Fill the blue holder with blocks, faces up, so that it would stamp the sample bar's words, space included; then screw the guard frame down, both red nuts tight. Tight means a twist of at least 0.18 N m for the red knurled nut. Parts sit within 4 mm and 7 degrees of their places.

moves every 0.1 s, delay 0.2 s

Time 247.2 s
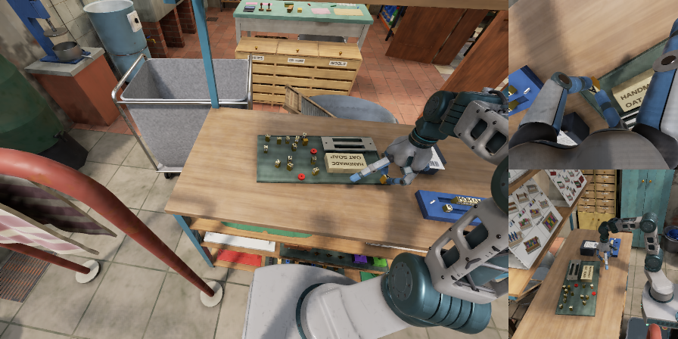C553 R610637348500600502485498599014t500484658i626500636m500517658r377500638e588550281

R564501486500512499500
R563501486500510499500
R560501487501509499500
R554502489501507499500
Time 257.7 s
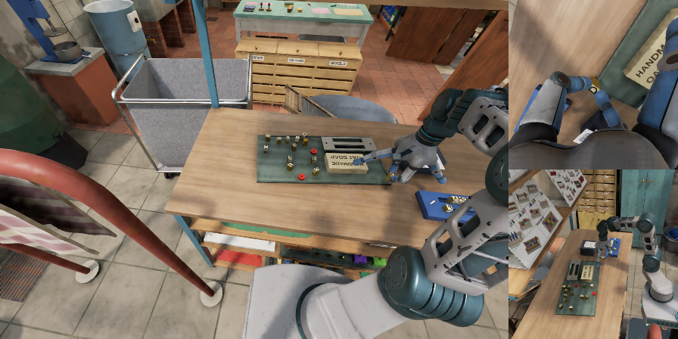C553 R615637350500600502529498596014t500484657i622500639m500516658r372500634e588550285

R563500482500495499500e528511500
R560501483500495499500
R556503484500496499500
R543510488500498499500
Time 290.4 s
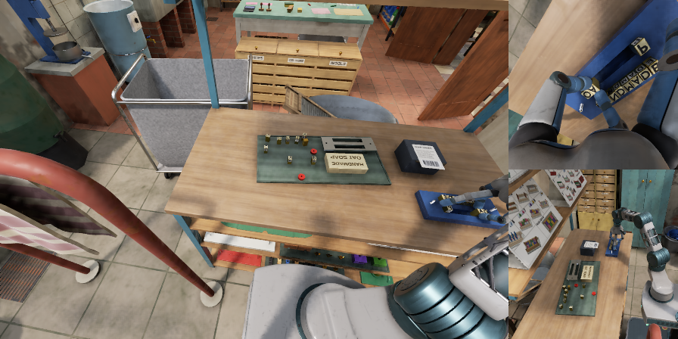C553 R678650325500600501515499599014t500484657i622500639m500516658r373500635e621566284

R500494500t500499500i499500501m500501500
R500488500t500497499m500503500
R500481500t500496499m500504499
R496477502500498500500t500497499m500504499r501500501
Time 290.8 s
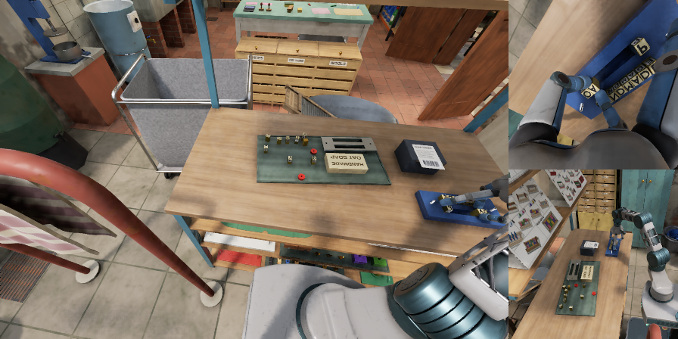C553 R678649325500600501516499599016t500482658i624500638m500518659r373500635e621565284

R482479512500493500500t500499500i501500499r502500502
R465484522500486500500m500501500e481490502
R452491531499479500500i501500500r502500502e476490504
R446496534499474500500
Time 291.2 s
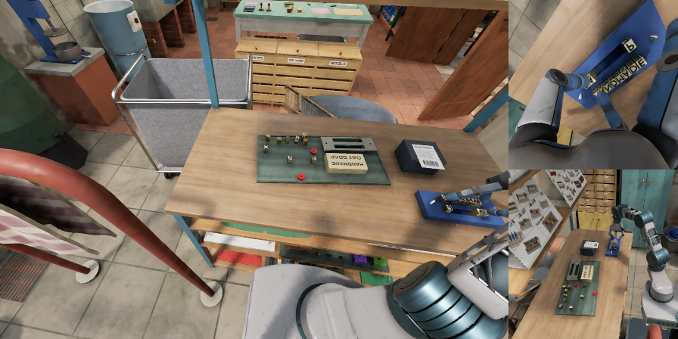C553 R675641327501600501511498599024t500479657i623500639m500521657r374500636e617563284

R444499536500470500500
R443500536500467500500
R444500536500464500500t500499500
R444500537500462500500
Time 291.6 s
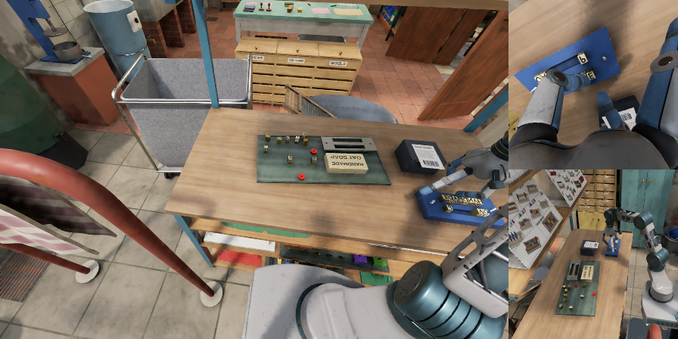C553 R653638341501600501474499597024t500479657i624500638m500522658r375500638e607558287

R444500537500460500500
R444501535499459500500
R444501536499458500500
R444500537500457500500
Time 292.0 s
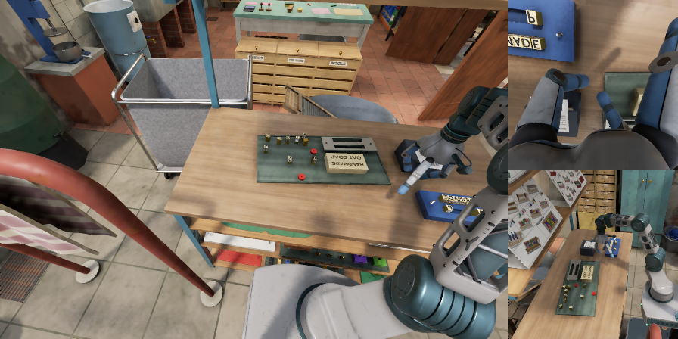C553 R629638357501600501426500568025t500478657i624500638m500522658r376500638e597556293

R444500536500457500500
R444500536500457500500e482509525
R444501536500458500500
R444501535500459500500
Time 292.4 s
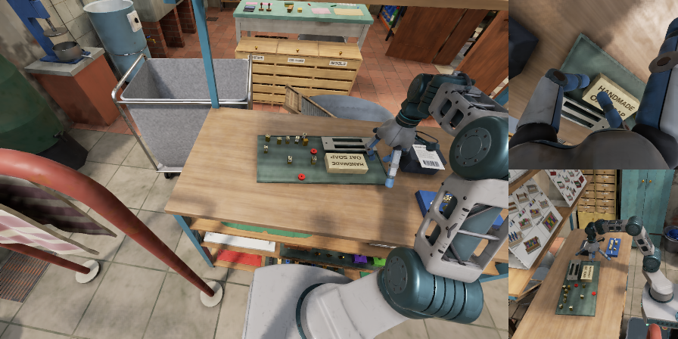C553 R605638372501600501401501510025t500478657i624500638m500522658r376500638e589557303

R443500536500460500500
R444500537501461500500
R445501536501464500500i500500499
R445501536500467500500
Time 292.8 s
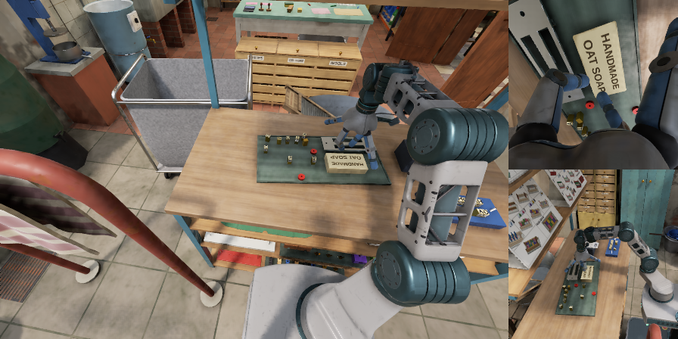C553 R581639387501600500413501450025t500478657i624500639m500522658r376500638e579562316

R445501535500470500500
R448502533501474500500
R458507527501480500500
R469514520501485500500e480519521
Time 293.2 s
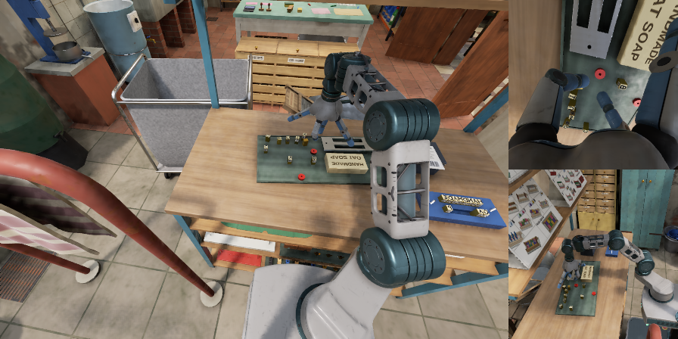C553 R557639403500600500449500414025t500478657i624500638m500522658r376500638e566569331

R484517511501491500500
R495516504501495500500
R500510500
hold
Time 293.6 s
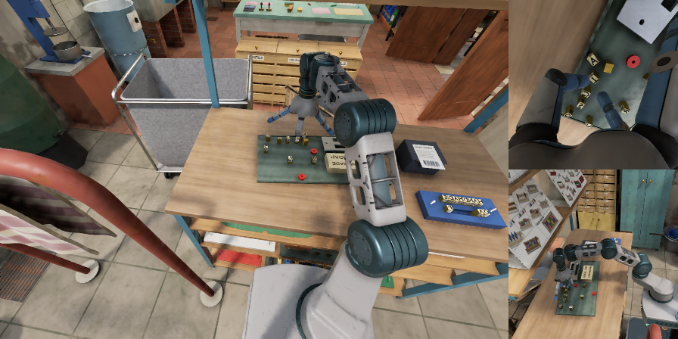C553 R543644412500600501470501404025t500478657i624500638m500522658r376500638e557576340

hold
hold
hold
R501502499
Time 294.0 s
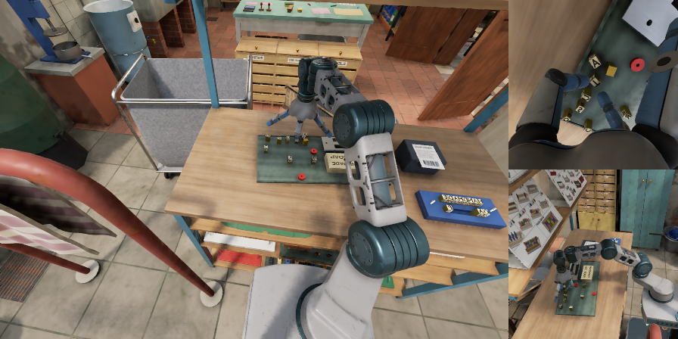C553 R543646412500600501472501404025t500478657i624500638m500522658r376500638e557576341

R502504497
R502509498
R501512499
R500512500
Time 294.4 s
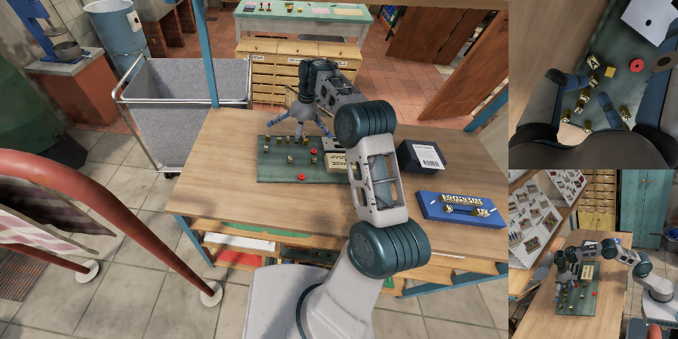C553 R544648411500600501472501404025t500478657i624500638m500522658r376500638e558576340

R500508500
R500504500
hold
hold
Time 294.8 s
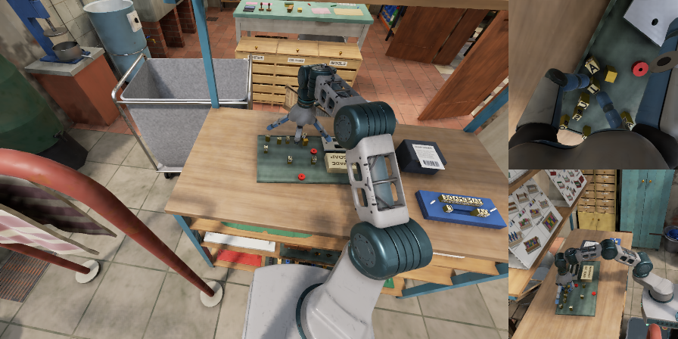C553 R544652411500600501472501404025t500478657i624500638m500522658r376500638e558577340

hold
Rt500506500i504500496m500494500r497500497
hold
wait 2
Rt500503500i501500499m500496499r499500499
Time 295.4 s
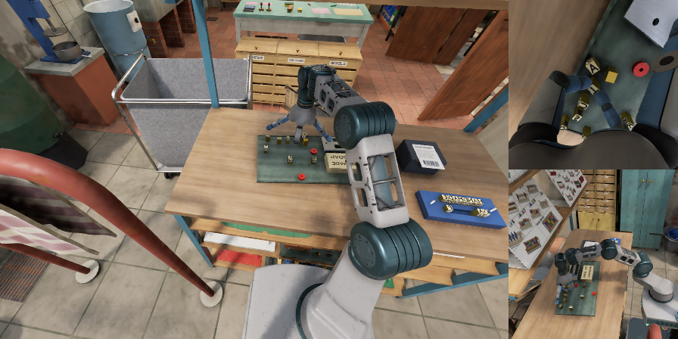C553 R544652411500600501472501404016t500483658i627500635m500518658r373500636e558577340

Rm500494498
Rt500504499m500492497
Rt500504498m500491496
Rt500505497m500490495
Rt500505496m500490494
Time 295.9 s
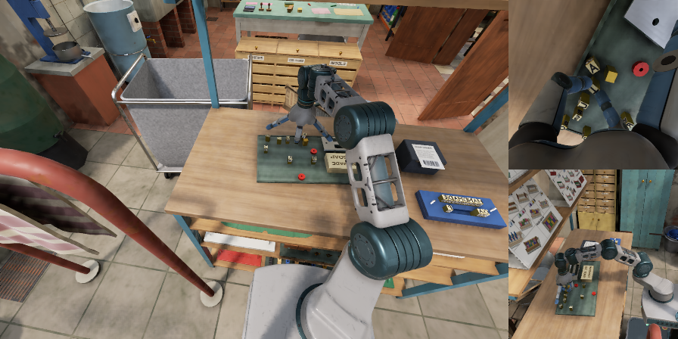C553 R544652411500600501472501404014t500484658i628500634m500517658r373500635e558577341

hold
hold
R500489500
R500477499
R502466497500503500500
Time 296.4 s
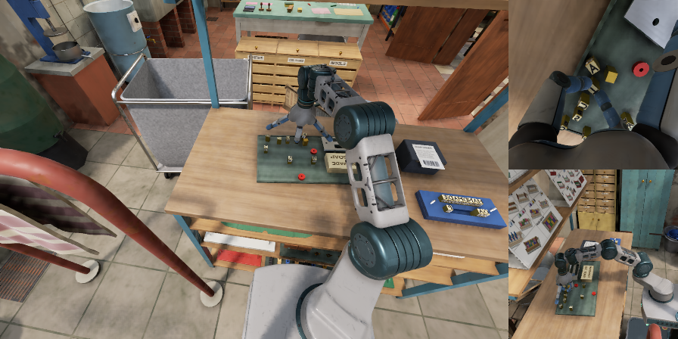C553 R544652411500600501472501404014t500483657i628500634m500516657r373500635e558577340

R507463495499507500500
R519472488499512500500
R532485479500517500500
R545494470500523500500
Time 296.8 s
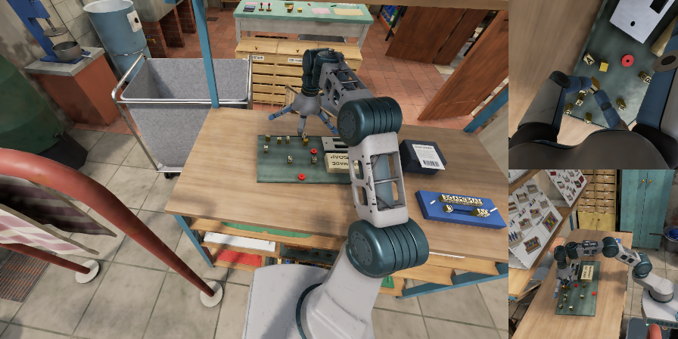C553 R546638410500600501465501406014t500483657i628500634m500516657r372500635e558573339

R551498466500528500500e533485465
R554500464500533501500
R555500463499536501500
R555500463499538501500
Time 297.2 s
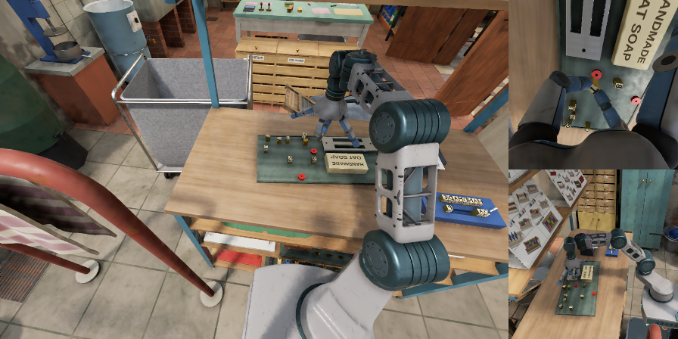C553 R565636397501600502434502425014t500483657i628500634m500516657r372500635e569566326

R554501464499540500500
R555500463500542500500
R555500463500544500500
R555500464499544501500
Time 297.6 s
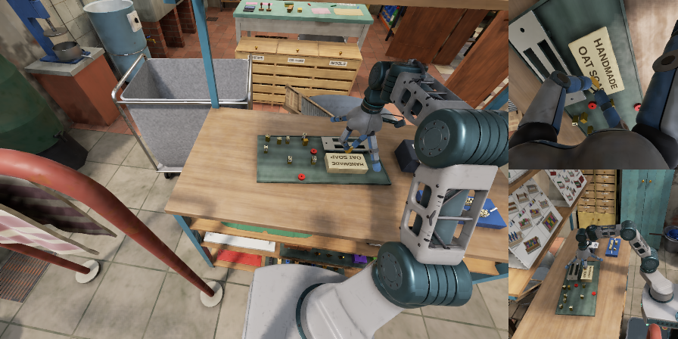C553 R589636381500600501403501474014t500483657i628500634m500516657r372500635e582560311

R554500464499544501500
R554500464500544500500
R554500464500544500500e519499477
R555500464499543500500e519501480
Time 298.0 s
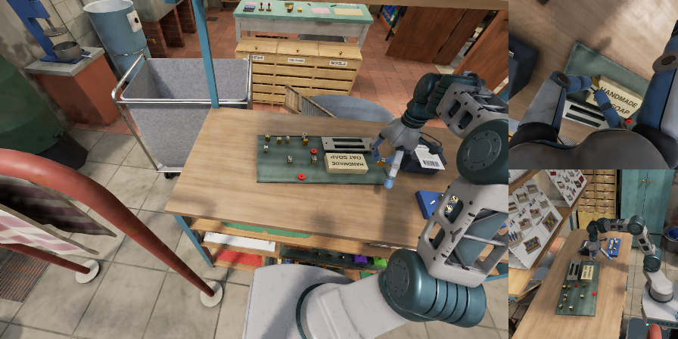C553 R612637365500600501408500539014t500483657i628500634m500516657r372500635e591556298

R556501464499541500500e519502482
R555501464500539500500
R554500463500537500500
R555500463500535500500
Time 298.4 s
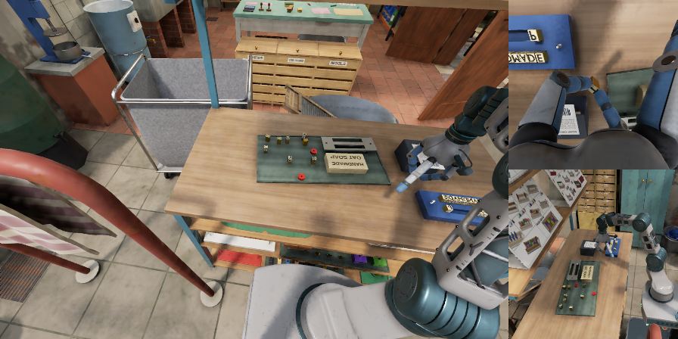C553 R636637350500600501449500586014t500483657i628500634m500516657r372500635e599556289

R554500464500532500500
R551501466500526500500
R546503470500521500500
R535511478500514499500
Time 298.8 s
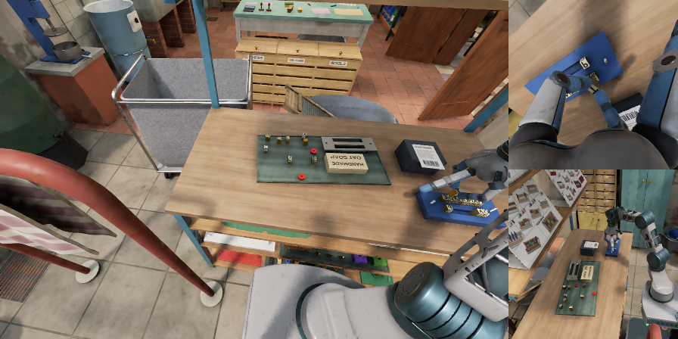C553 R659637334500600501497499600014t500483657i628500634m500516657r372500635e608558284

R524518486500508499500
R512520493
R505517498
R500509500
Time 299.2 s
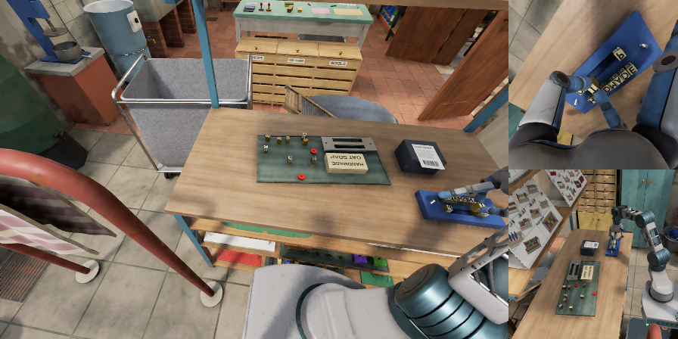C553 R673642325500600501516499599014t500483657i628500634m500516657r372500635e616561282

R499503501
hold
hold
R500500500
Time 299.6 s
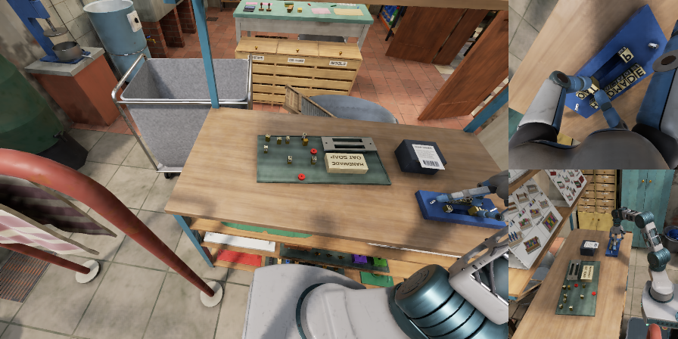C553 R673646325500600501516499599014t500483657i628500634m500516657r372500635e617563283

R501500500
R502502500
R501504501
R500505501
R501505500
R501505500
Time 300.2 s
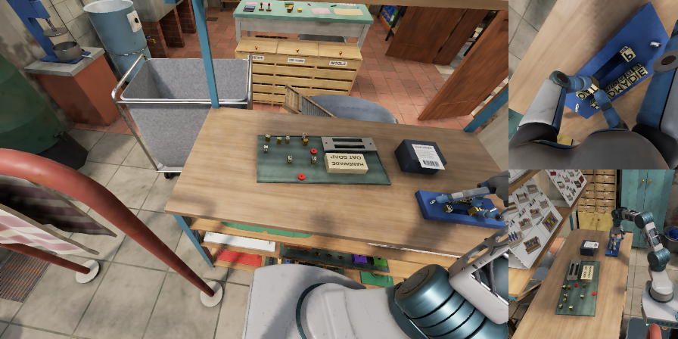C553 R674647325500600501515499599014t500483657i628500634m500516657r372500635e618563283

R501505499
R500504500
R500502500
R500501500
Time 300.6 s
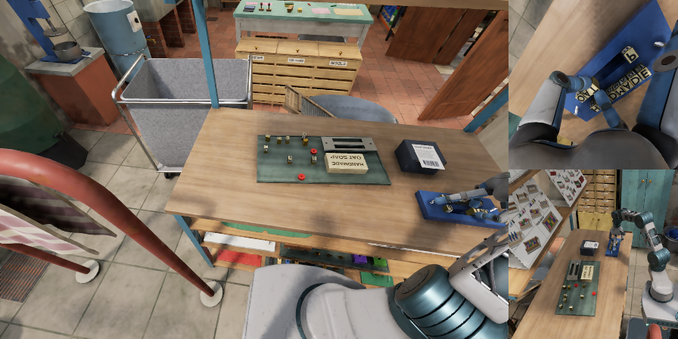C553 R674649325500600501515499599014t500483657i628500634m500516657r372500635e619564284

hold
hold
Rt500501500m500500501
R500499500t500500501m500500501
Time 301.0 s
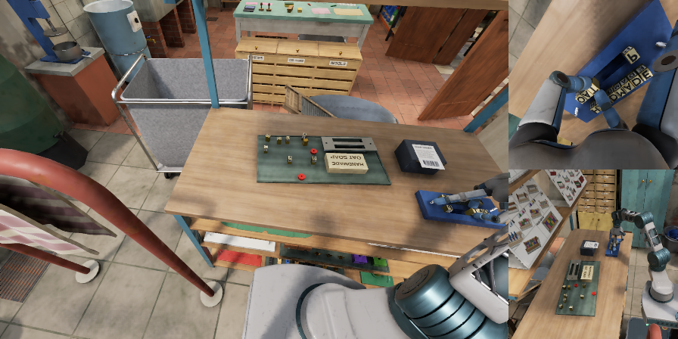C553 R674650325501600501515499599014t500483657i628500634m500516657r372500635e619564284

R500494500t500498500m500501500
R500488500t500497499m500503499
R500481500t500497499
R497477502t500498500i499500501r501500501
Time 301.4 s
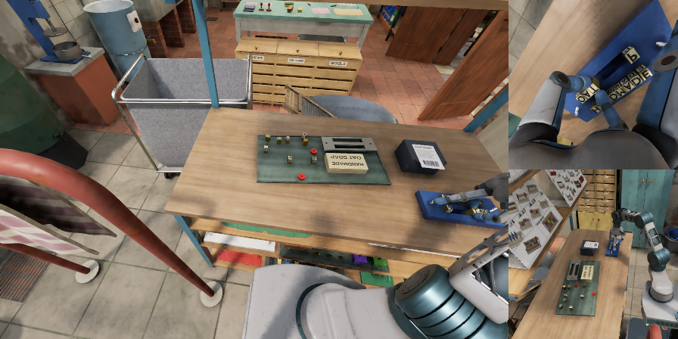C553 R674649325500600501515499599017t500482658i628500634m500518658r372500635e619564284

R482479511500503500500i498500502m500502500r502500502
R465484523500506500500t500499500i497500503r503500503e481490503
R451491532500509500500
R446497535500511501500t500499500
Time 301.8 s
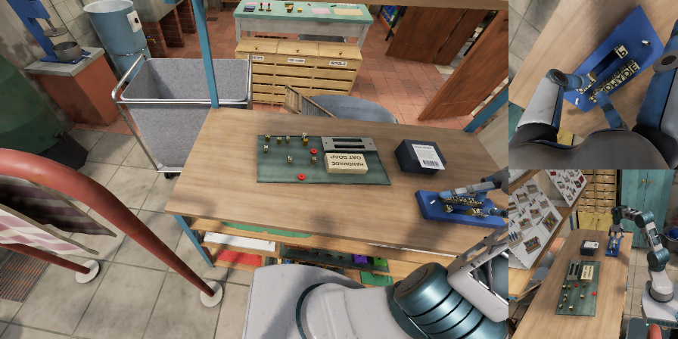C553 R671641327501600501517499598022t500479657i627500635m500520657r373500636e615561283

R444499537500513501500i499500501
R444500538500514501500
R444500537500516501500
R444501537500517501500
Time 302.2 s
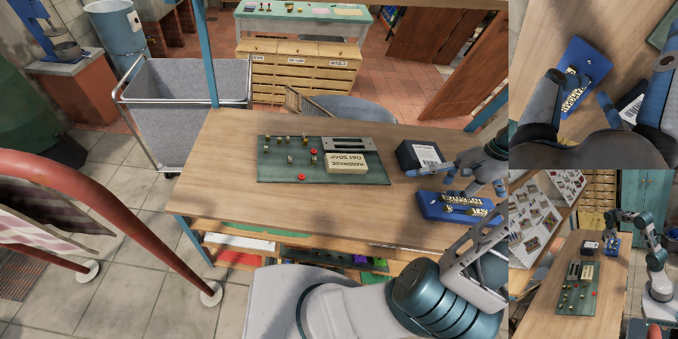C553 R650638342501600501533499594024t500478657i625500637m500521657r375500638e604556287

R444501537500517501500
R443501537500517501500
R444500537500518500500e481502522
R444500537500519500500
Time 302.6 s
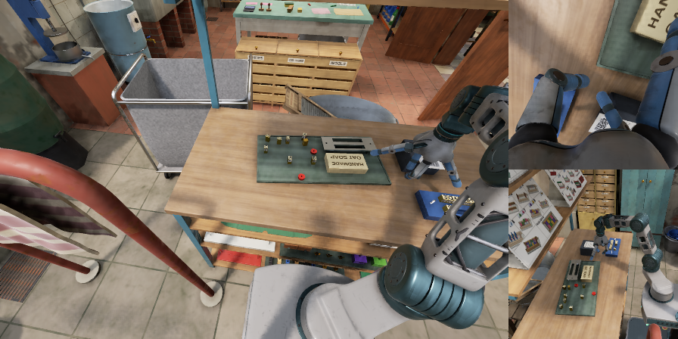C553 R625639358501600501555499584024t500478657i625500638m500521657r376500638e594554295

R444500537501518501500
R444501538501518501500
R444500537500518501500
R444500537500517500500
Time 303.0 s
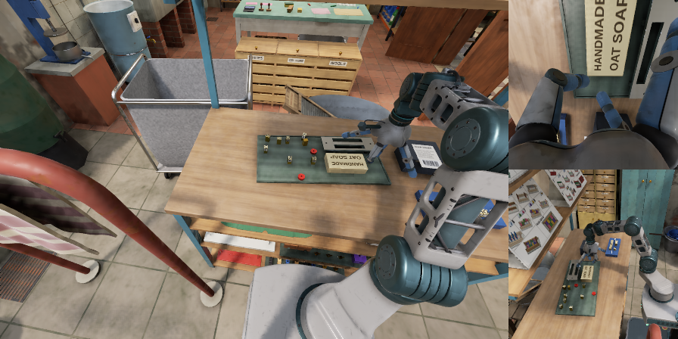C553 R601639374501600501576499565024t500478657i624500638m500521657r376500638e585555305

R444501537501516500500
R444501537501515500500
R446501536501513500500
R449502534501511500500
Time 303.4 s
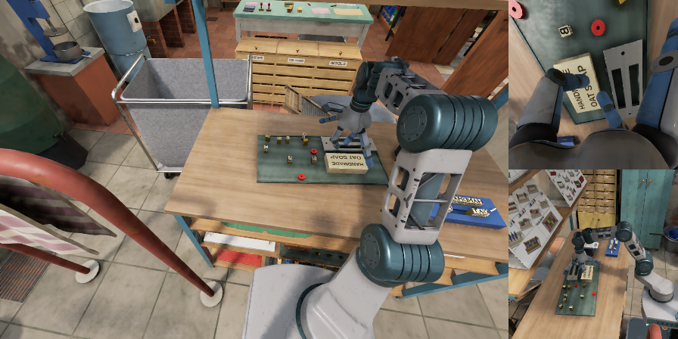C553 R577639390501600500590499544024t500478657i624500638m500521657r376500638e574558319

R458508527500508501500e479517527
R470514520501506501500
R484518511501504500500
R494517504
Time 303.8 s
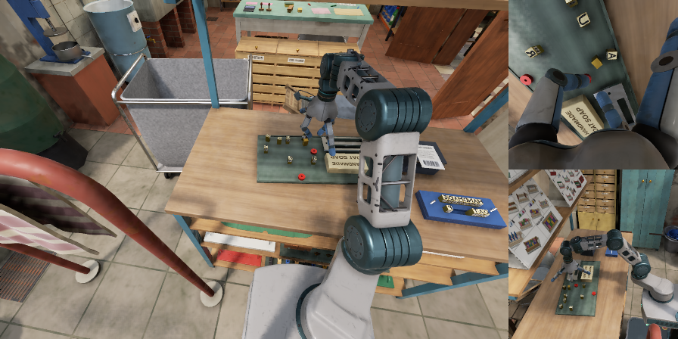C553 R556640404501600500596500528024t500478657i625500638m500521657r376500638e562564333

R500510500
hold
R500500500
hold
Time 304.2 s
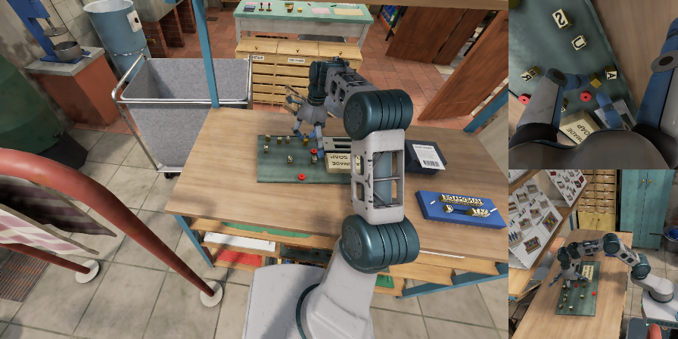C553 R551647407501600500597499524024t500478657i624500638m500521657r376500638e559567336

hold
hold
R501501501500502500500
R502504503
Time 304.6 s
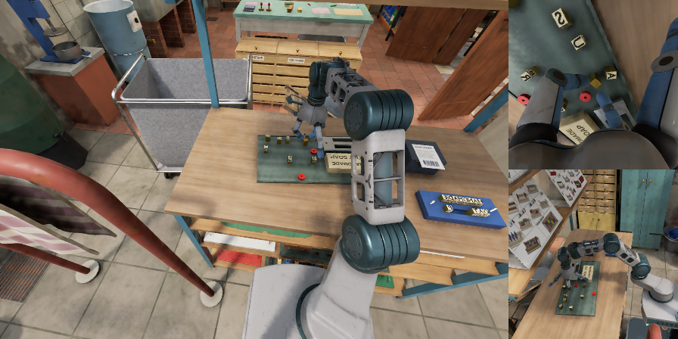C553 R551647407501600501597499524024t500478657i624500638m500521657r376500638e559567336

R502509503500502500500
R501512501
R500512500
R500508500
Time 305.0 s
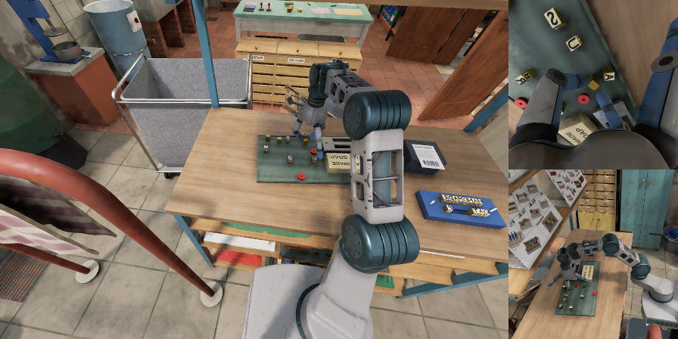C553 R552650408501600501598499522024t500478657i624500638m500521657r376500638e559568337

R500504500
hold
hold
Rt500506500i502500497m500495500r498500497
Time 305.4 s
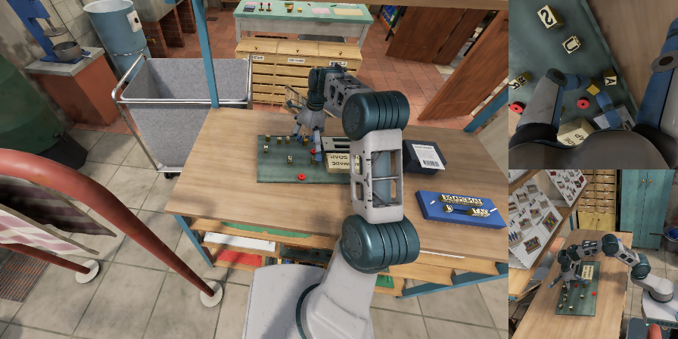C553 R552653408501600501598499522024t500478657i624500638m500521657r376500638e559569338

hold
Ri501500498r499500498
Rt500502500m500497500
Rt500503500m500495499
Rt500504500m500494499
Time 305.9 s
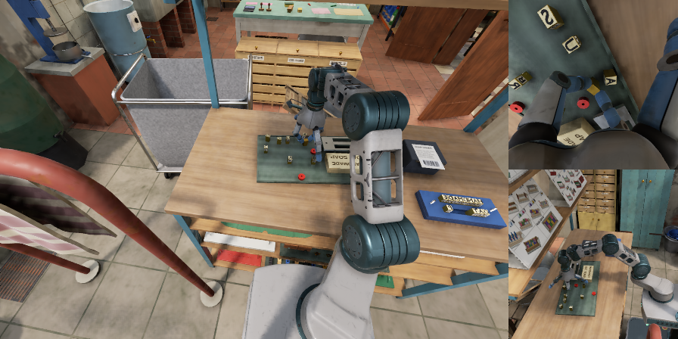C553 R552653408501600501598499522016t500483658i623500638m500518658r377500638e559569338

Rm500493498
Rt500505499m500492497r496500497
Rt500505498m500491496
Rt500505496m500490494
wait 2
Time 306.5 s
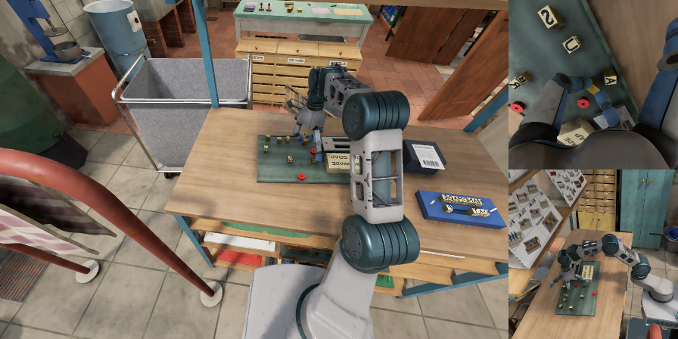C553 R552652408501600501598499522014t500484659i622500639m500517659r374500636e559569338

R500489500
R500476499
R502465498500498500500
R507463495500496500500
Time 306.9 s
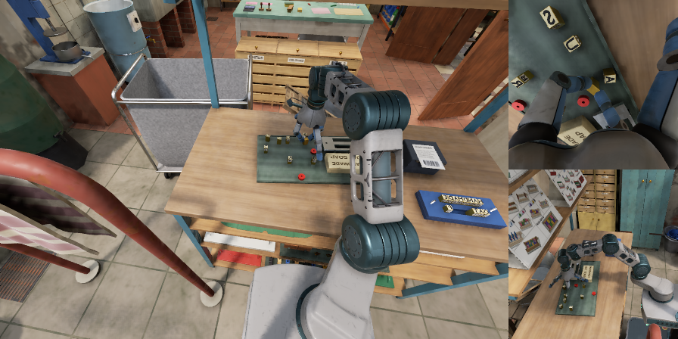C553 R552650408501600501598499522014t500483657i622500639m500516657r374500636e559569338

R518472487500495500500
R531485479500493500500
R543495470499490500500
R551499465499488500500
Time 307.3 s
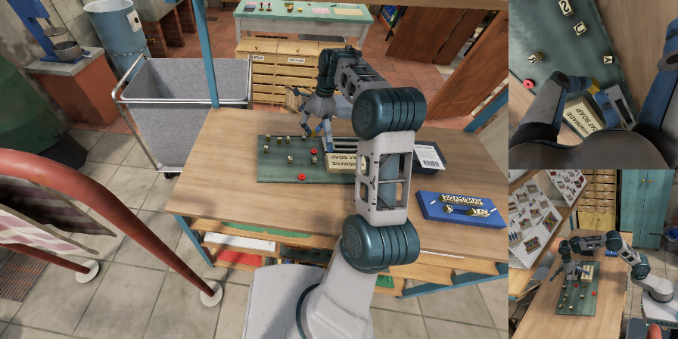C553 R557637404501600501596499528014t500483657i622500639m500516657r374500636e561564333

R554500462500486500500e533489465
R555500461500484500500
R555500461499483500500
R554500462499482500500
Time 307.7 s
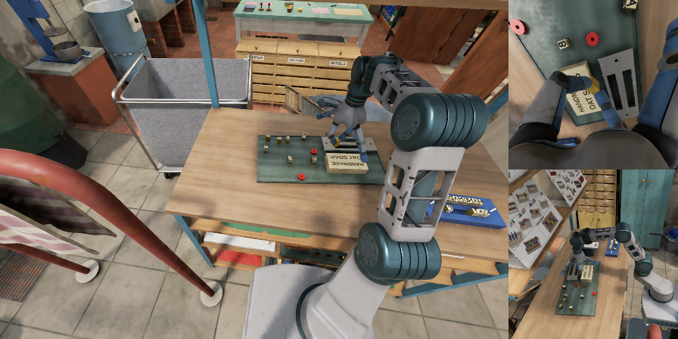C553 R579636389501600502589499546014t500483657i622500639m500516657r374500636e573558319

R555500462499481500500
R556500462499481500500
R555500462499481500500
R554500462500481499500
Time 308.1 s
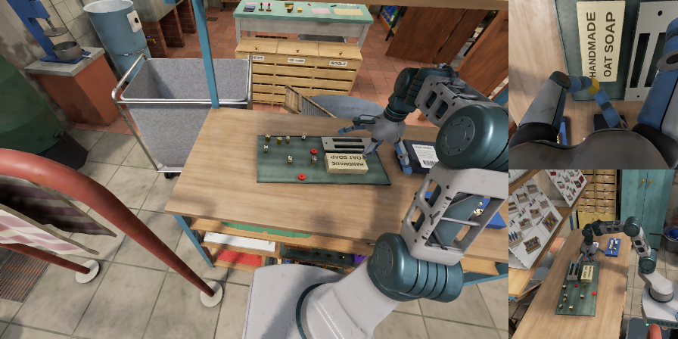C553 R603637372500600501573499568014t500483657i622500639m500516657r374500636e584555305

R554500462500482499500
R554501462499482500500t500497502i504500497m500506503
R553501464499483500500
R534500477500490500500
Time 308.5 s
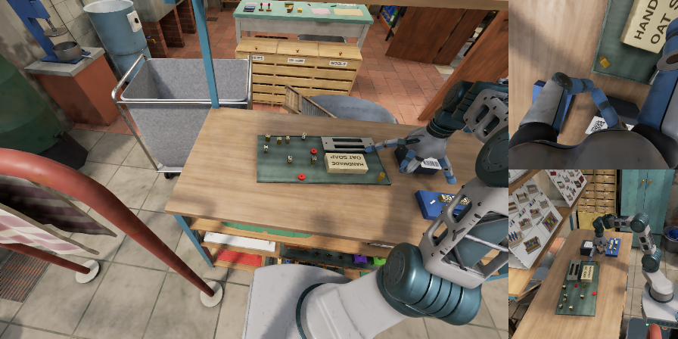C553 R626637356500600501551499586000t500488655i623500639m500508653r374500636e593554294

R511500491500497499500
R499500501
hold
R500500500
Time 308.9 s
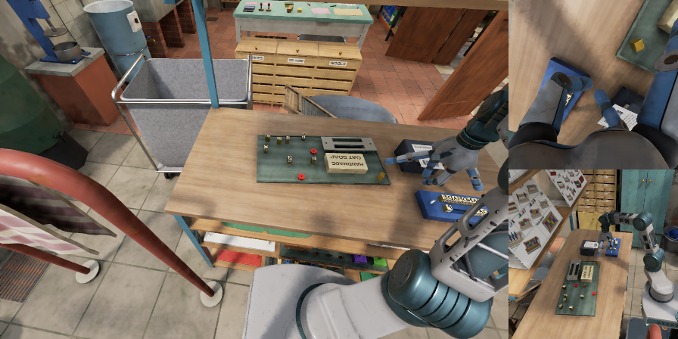C553 R638637348500600501540499592012t500485657i626500636m500515657r374500636e599554289

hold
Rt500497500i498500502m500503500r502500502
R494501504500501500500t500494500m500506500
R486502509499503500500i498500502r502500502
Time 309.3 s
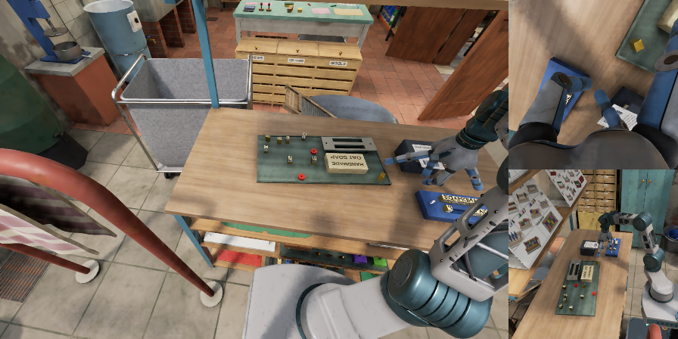C553 R638637348500600501540499592012t500485657i626500636m500516657r374500636e599554289

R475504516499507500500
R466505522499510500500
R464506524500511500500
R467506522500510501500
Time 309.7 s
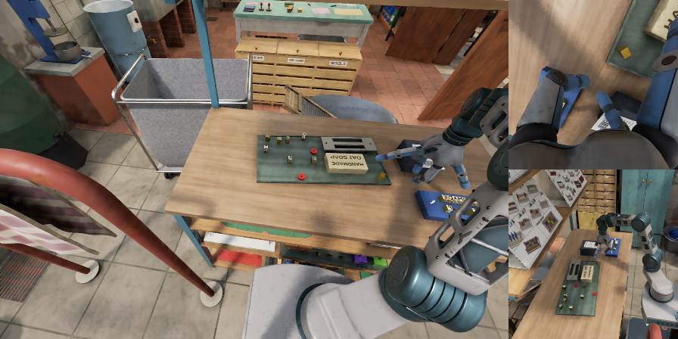C553 R630638353500600500546500589023t500479657i624500638m500521657r376500638e596554291

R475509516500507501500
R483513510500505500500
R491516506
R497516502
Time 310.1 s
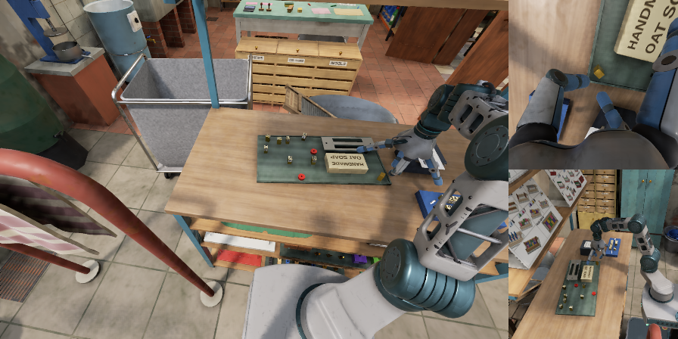C553 R617642361500600499558500582024t500479657i624500638m500521657r376500638e591554297

R500511500
hold
R500500500
R500500500
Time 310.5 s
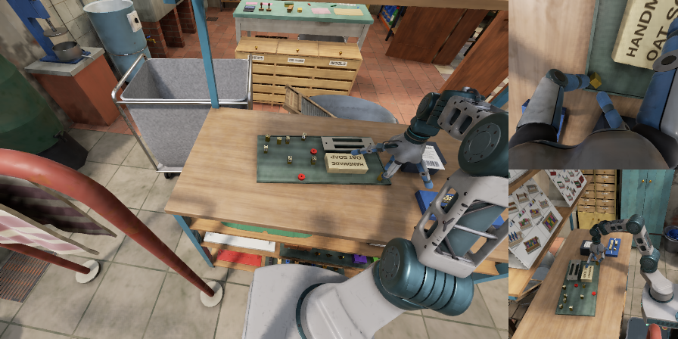C553 R616647362500600500559500581024t500479657i624500638m500521657r376500638e591555300

hold
R500501501
R500503503500501500500
R500508503
R499512502
R499512500
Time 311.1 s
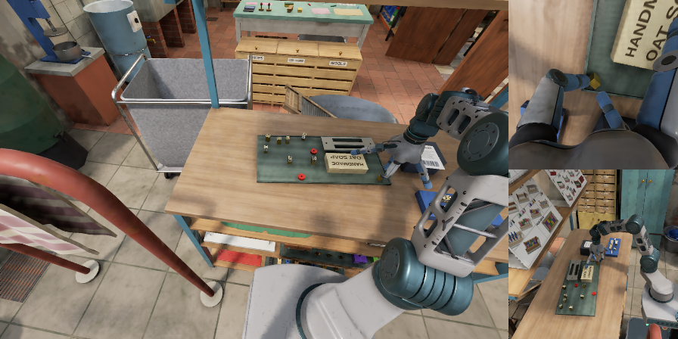C553 R616648363500600500559500581024t500479657i624500638m500521657r376500638e591555301

R500509500
R500505500
hold
hold
